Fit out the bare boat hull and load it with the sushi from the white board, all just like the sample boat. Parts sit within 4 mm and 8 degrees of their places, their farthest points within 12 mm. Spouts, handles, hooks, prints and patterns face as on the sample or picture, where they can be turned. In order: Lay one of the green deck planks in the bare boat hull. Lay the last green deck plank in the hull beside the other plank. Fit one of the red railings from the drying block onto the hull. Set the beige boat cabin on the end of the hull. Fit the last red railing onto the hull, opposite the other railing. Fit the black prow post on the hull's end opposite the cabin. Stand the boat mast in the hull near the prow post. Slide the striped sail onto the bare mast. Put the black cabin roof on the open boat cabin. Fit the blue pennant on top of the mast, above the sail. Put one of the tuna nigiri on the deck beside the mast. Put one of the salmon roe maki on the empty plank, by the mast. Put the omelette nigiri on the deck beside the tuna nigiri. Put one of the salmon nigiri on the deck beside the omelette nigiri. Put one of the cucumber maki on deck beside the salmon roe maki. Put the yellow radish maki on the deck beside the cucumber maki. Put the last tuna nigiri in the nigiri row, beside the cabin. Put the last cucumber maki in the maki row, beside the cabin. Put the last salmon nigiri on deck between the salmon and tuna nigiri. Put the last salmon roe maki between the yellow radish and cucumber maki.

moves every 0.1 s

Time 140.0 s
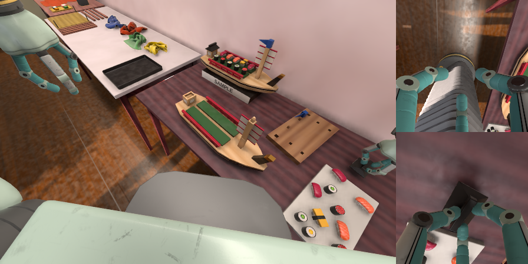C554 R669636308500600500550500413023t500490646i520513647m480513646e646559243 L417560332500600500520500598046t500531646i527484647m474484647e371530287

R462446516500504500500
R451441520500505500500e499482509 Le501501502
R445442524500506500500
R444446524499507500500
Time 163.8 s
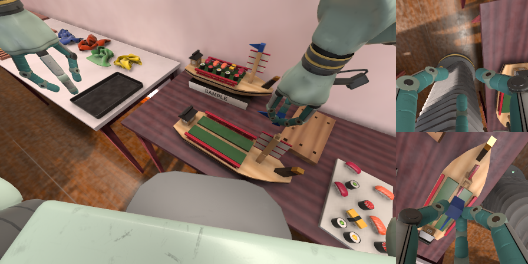C554 R555573312505600508447509416014t500471649i507503646m493503648e616537297 L417560332500600500520500598046t500531646i527484647m474484647e371530284

B504507466
B503505477
B501502489
hold
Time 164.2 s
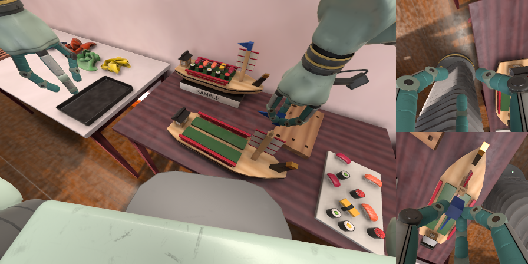C554 R555573312505600508447509416014t500471649i507503646m493503648e617537295 L417560332500600499520500598046t500531646i527484647m474484647e371530286

hold
hold
hold
hold
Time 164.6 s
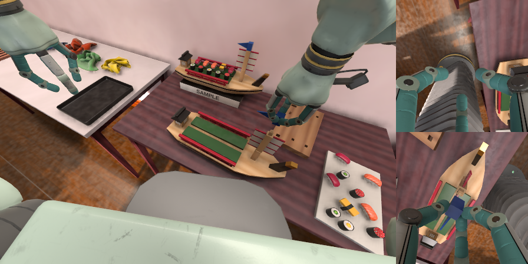C554 R555572313505600508447509416014t500471649i507503646m493503648e617537296 L417560332500600500520500598046t500531646i527484647m474484647e371530287

R503505498501500502500
R505512496503500504500
R506516495503500505500
R505517496
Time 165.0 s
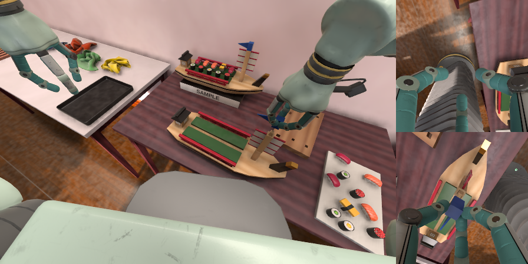C554 R556576312501599510446509416014t500471649i507503646m493503648e620541294 L417560332500600500520500598046t500531646i527484647m474484647e371530287

R503511498
hold
R501501499501500500500
hold
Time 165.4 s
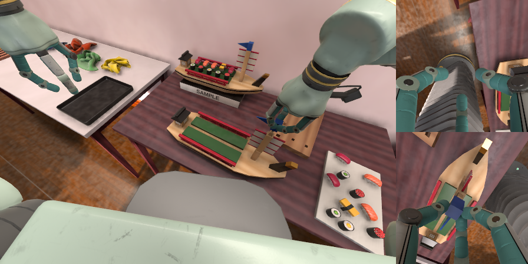C554 R556579312500599511446509416014t500471649i507503646m493503648e621544293 L417560332500600500520500598046t500531646i527484647m474484647e371530287

hold
hold
R501500498
R501501498500499501500
R501503498
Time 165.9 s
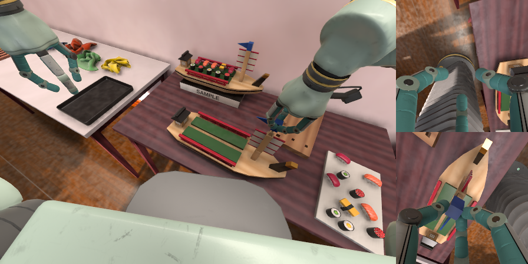C554 R556579312500599511446510416014t500471649i507503646m493503648e621544293 L417560332500600500520500598046t500531646i527484647m473484647e371530287

R502504498500499502500
R502504498
R502505498
R501505499
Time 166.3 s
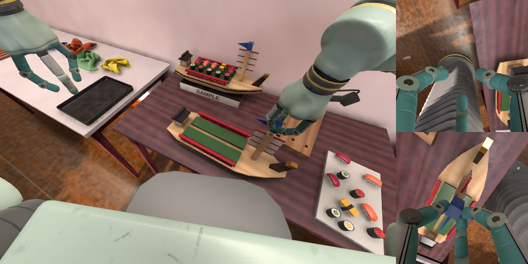C554 R557581312498599511447509416014t500471649i507503646m493503648e622546292 L417560332500600500520500598046t500531646i527484647m474484647e371530287

R501506499
R500507499
R500507499
R500507499
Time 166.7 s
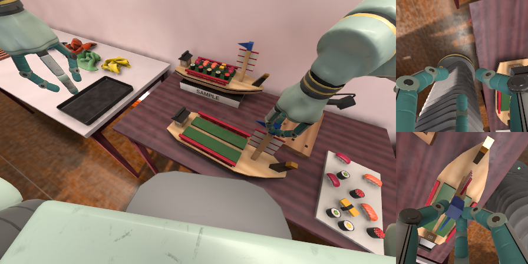C554 R557583312498599511447509416014t500471649i507503646m493503648e622548292 L417560332500600500520500598046t500531646i527484647m474484647e371530287

R499506499500499499500
R499506499
R499506499
R500505499
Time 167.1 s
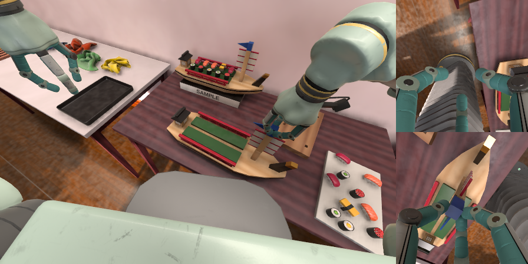C554 R556585312499599511448509415014t500471649i507503646m493503648e622549293 L417560332500600500520500598046t500531646i527484647m474484647e371530287

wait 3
Rt500502500i500500501m500501500
R500499499t500501500i500500501m501500500
R500498499t500498500i501501500m499501500
R501496499500499500500t500497499i502501499m497501499
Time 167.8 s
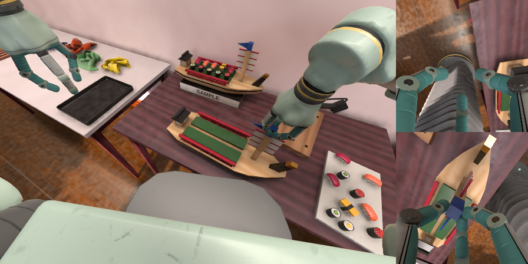C554 R556586312499599511448509415015t500470650i507504647m493504648e622550293 L417560332500600500520500598046t500531646i527484647m474484647e371530287

R502491498t500496499i504502499m496501499
R505485497t500495499i511506500m490506500
R514479496501497500500t500490498i519511501m480512500
R526477494502494500500i519511501m480512500
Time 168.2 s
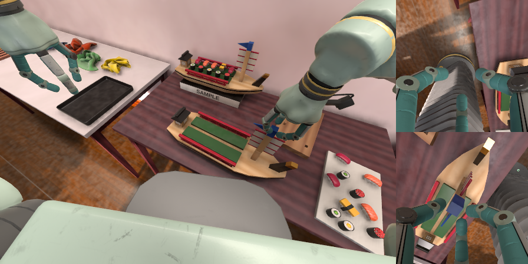C554 R557582311499599511449509414033t500463648i516509646m484509647e623547291 L417560332500600500520500598046t500531646i527484647m474484647e371530287

R544487491502490501500t500497498
R560502488502486502500t500504499
R569522486502484502500t500506500i503502500m498502500
R571536485502484502500
